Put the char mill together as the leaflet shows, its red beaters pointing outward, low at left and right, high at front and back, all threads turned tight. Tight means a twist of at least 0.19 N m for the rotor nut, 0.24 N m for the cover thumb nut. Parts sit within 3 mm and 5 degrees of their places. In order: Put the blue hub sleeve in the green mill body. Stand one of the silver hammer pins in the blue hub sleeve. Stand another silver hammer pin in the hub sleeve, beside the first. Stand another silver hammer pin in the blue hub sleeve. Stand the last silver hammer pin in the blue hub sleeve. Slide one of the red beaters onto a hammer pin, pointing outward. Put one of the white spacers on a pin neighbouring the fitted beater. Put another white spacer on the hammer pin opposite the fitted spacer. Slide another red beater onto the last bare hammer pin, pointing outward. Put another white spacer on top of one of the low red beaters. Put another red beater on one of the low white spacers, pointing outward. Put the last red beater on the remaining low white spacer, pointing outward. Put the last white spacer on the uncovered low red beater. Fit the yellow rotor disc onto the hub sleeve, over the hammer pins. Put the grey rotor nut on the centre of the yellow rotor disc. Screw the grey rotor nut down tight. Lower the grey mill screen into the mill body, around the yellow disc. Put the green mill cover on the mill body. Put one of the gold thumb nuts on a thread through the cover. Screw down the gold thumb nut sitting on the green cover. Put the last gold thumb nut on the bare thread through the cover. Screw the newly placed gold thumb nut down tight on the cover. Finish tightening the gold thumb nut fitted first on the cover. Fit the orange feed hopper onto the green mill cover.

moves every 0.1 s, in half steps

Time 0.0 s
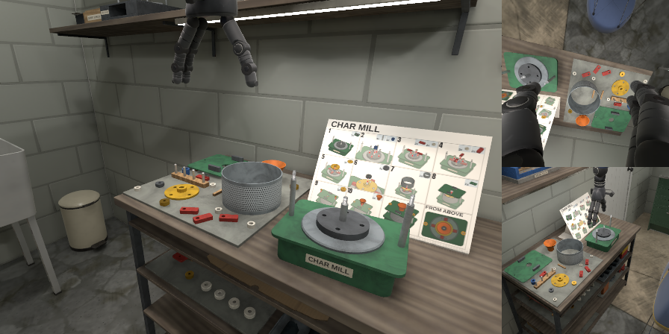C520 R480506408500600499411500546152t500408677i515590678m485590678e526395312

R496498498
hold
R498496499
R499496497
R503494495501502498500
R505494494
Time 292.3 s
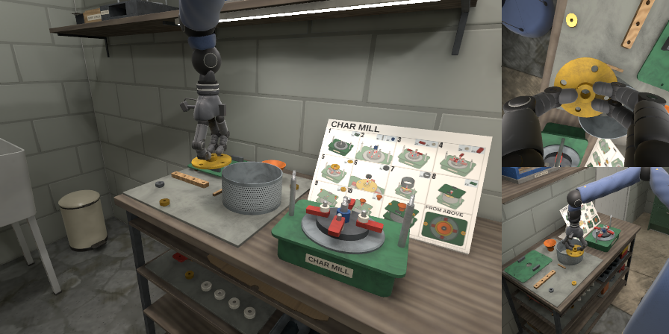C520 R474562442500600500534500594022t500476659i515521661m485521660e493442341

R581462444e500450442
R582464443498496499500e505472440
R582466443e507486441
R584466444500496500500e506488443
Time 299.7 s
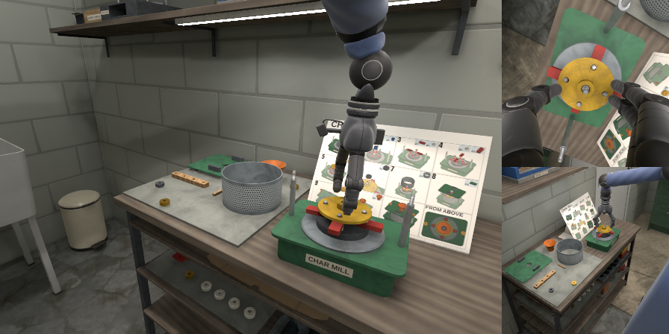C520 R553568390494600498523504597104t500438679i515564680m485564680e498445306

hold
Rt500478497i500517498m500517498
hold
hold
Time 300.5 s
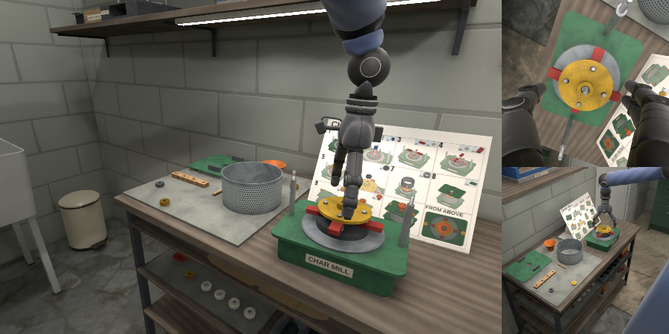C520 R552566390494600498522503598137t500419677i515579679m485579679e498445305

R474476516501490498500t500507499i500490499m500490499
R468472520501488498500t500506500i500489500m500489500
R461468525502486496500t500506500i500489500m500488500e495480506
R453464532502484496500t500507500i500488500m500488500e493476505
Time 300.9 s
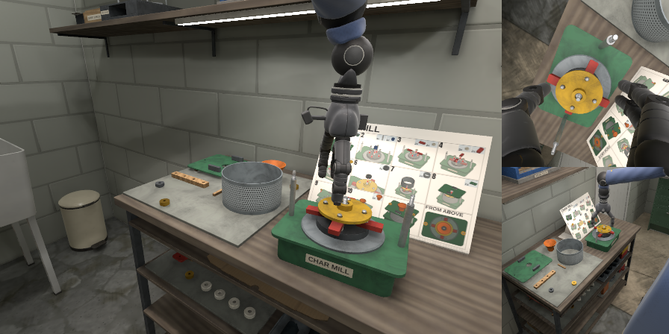C520 R545560395497600499512502599115t500428677i515566678m485565678e497441305

R444462537503482495500t500507500i500489500m500488500e495478506
R438464539503478495500t500508500i500488500m500488500e495480506
R435470541502476496500t500508500i500488500m500488500e495482515
R434476543501476498500t500509500i500488500m500488500e496486522
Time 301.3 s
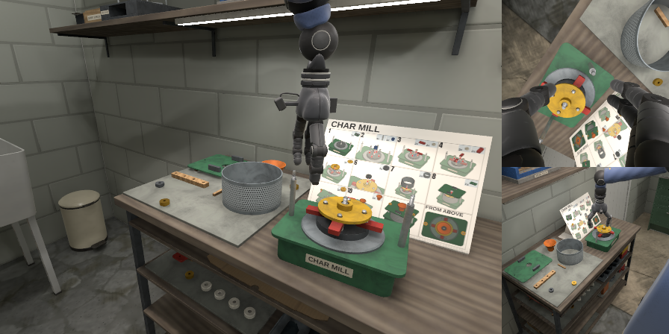C520 R532554403500600500495500600091t500437677i515551678m485551678e496435305

R436482544500476500500t500509500i500488500m500488500e496490525
R434490543500476500500t500510500i500488500m500488500e497494528
R431498544500476500500t500509500i500488500m500488500e497496532
R430502546499476502500t500510500i500488500m500489500e497498537
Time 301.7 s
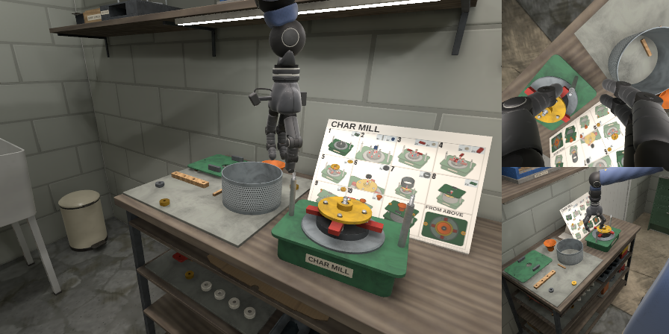C520 R518553413501600500477501597065t500449677i515537678m485536678e494431311

R430508546501474503500t500512500i500495500m500495500e498502539
R430512546502474501500t500512500i500495500m500496500
R431516544500476500500t500512500
R433518545500476500500t500502500m500497500
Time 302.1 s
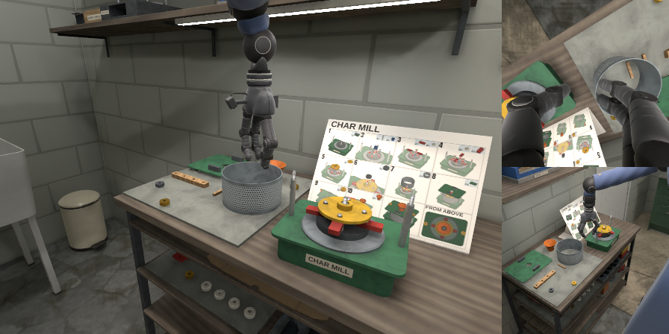C520 R504556423501600500459501591046t500463677i515531678m485531678e494431320

R433518545500476500500t500508498i500492498m500492498e495504547
R431516544500476500500t500503500i500499500m500499500e493504550
R431516544500474500500t500511498i500494499m500495499e493506550
R431518544501474503500t500502501i500504501m500504501e493510550
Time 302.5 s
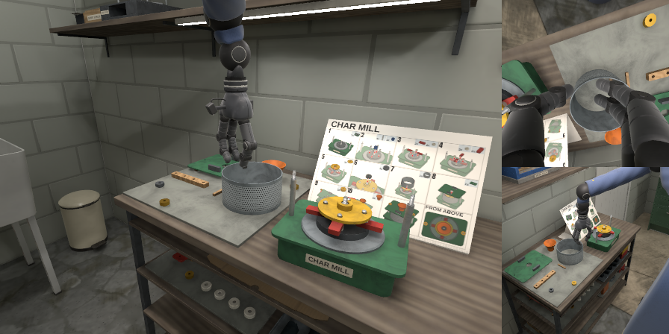C520 R489561432501600499442501582034t500470676i515526678m485527677e492431331

R431518544502476501500
R433518545500476500500t500497501
R433518545500474500500
R430520546500474500500e488510556
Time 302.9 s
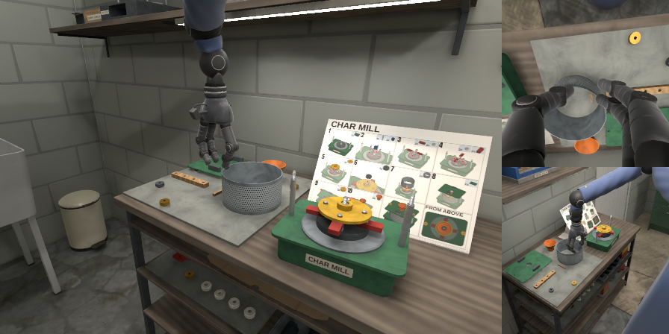C520 R475566442501600499428501569040t500468677i515530678m485530678e489433343

R429520543502476501500e485508557
R431518544502476501500
R434520543500476500500
R434522543500476500500
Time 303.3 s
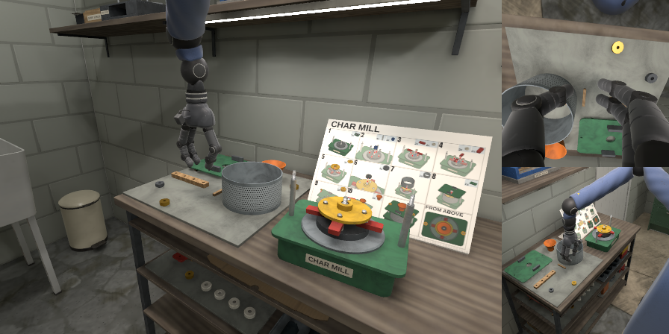C520 R461571451500600499416501555040t500468677i515531678m485531678e485434356

R434524543500476500500e478514558
R434524543500476500500e474512561
R434526543502476501500
R435528541502476501500
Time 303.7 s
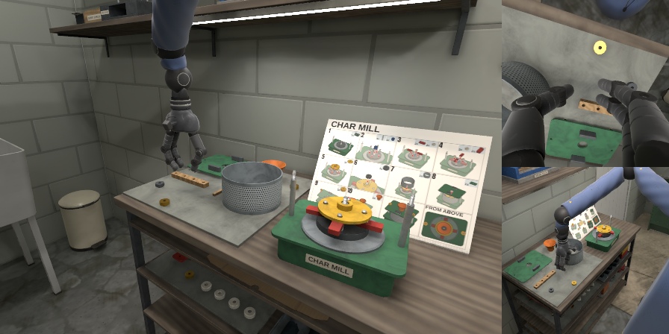C520 R447577461500600500408500538040t500468677i515531678m485531678e479437369

R437532540500478500500
R437534540500478500500e470524561
R437534540501476498500e468524560
R437534540503478499500e467526557
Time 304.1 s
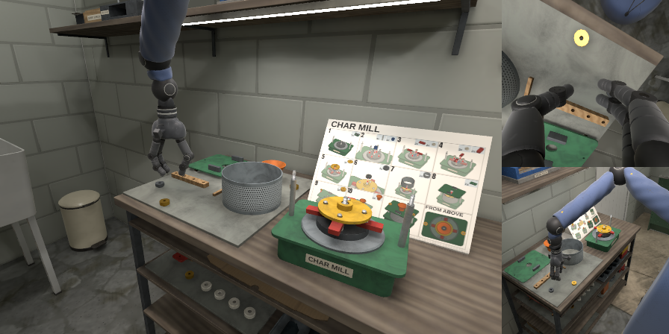C520 R433585469500600499402501521040t500468677i515531678m485531678e472442383

R441532538502480501500
R448530532500480500500
R455526527500484500500
R462522523502488501500
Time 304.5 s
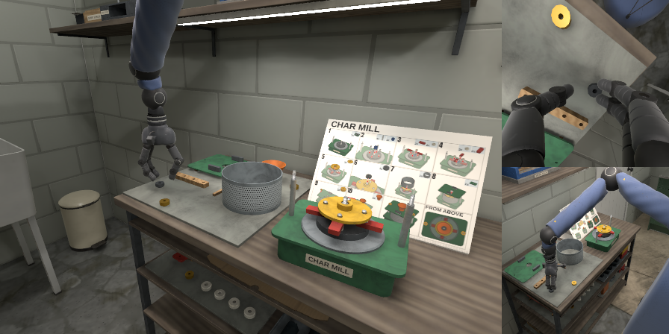C520 R423592476500600499400500508040t500468677i515531678m485531678e465447394

R471518519503490499500
R478512513501492498500
R485508508500494500500
R491504504
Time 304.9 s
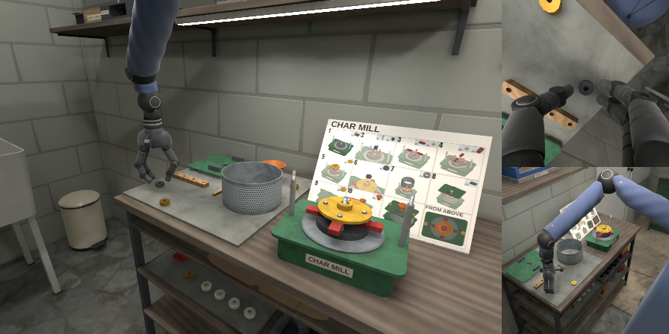C520 R419595479500600500400500503040t500468677i515531678m485531678e462449398

hold
hold
hold
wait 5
R498500499
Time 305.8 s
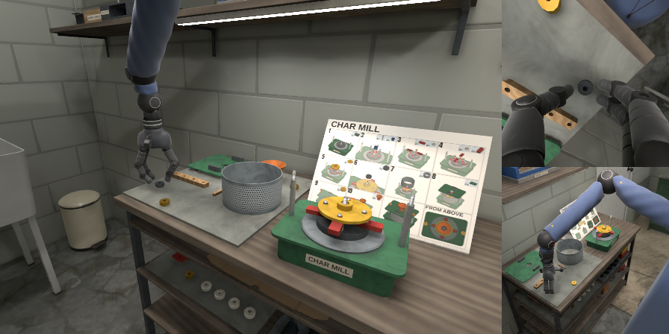C520 R419595479500600500400500503040t500468677i515531678m485531678e462450398

hold
R498500499
hold
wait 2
R500502504
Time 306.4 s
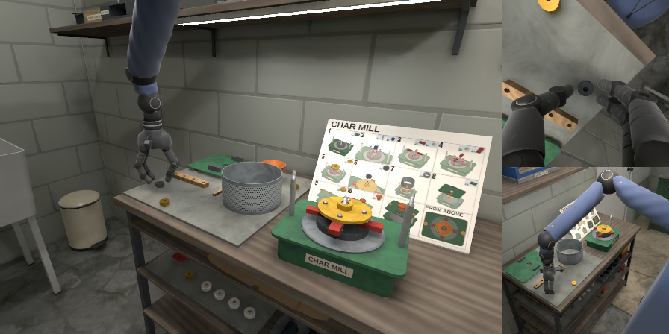C520 R419595479500600500400500503040t500468677i515531678m485531678e463450398

R501506507e493506510
R500512504
R497516501
R496518500
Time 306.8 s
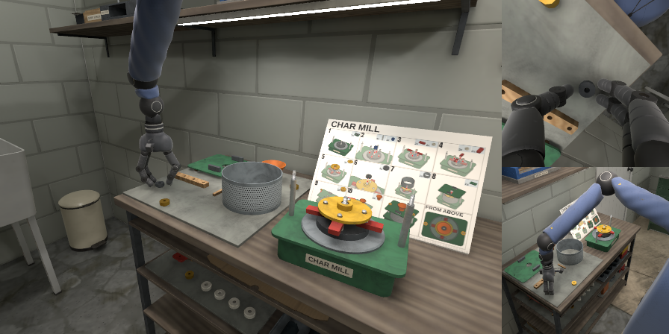C520 R420599480500600500400500503040t500468677i515531678m485531678e462451399

R497516501
hold
hold
Rt500504500i500496500m500496500
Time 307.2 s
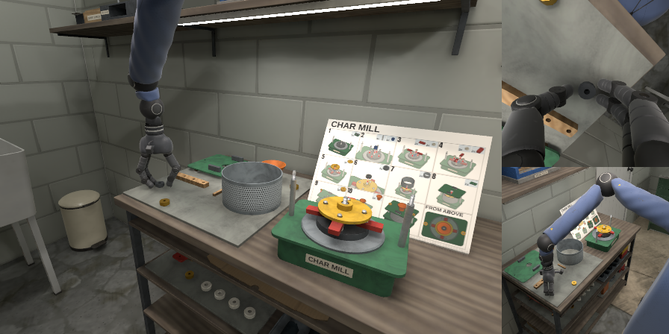C520 R420600480500600500400500503040t500468677i515531678m485531678e462453400

Rt500505500i500495500m500495500
hold
Rt500505500i500495500m500495500
Rt500505500i500495500m500495500
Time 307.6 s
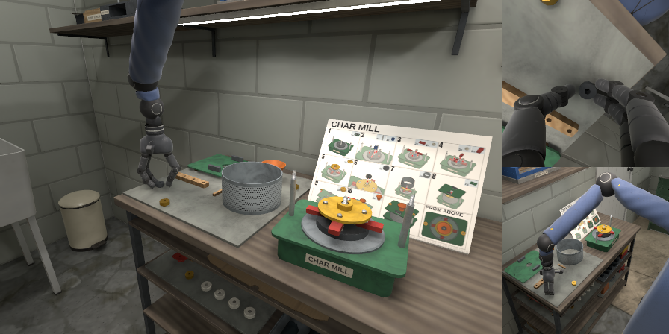C520 R420600480500600500400500503031t500472677i515526678m485525678e462453400

Rt500506500i500495500m500495500
Rt500506500i500495500m500495500
Rt500506500i500495500m500495500
Rt500501500i500495500m500495500
R494504499t500504498i500498499m500498499
